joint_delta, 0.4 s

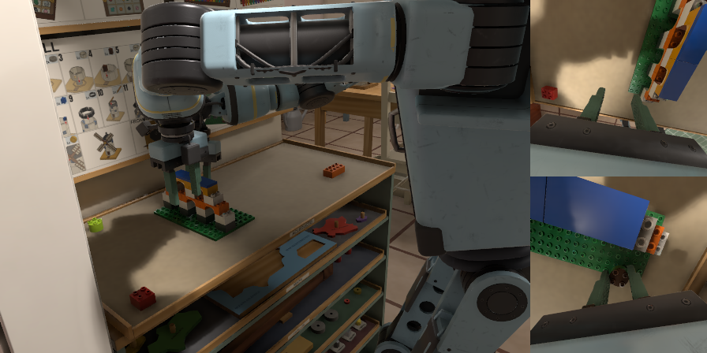R joints 68 18 -59 62 -119 85 121, 561 -135 852, -1 17 -99, 100 6 0, 31. L joints 104 15 -112 81 96 -69 39, 499 62 931, 0 -1 -100, -44 -90 0, 47. Torso joints 501. Base. Camera 106 815 1305, 26 -89 -38, -96 -26 -5

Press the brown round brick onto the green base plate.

R506486476504470506519470 B500500500
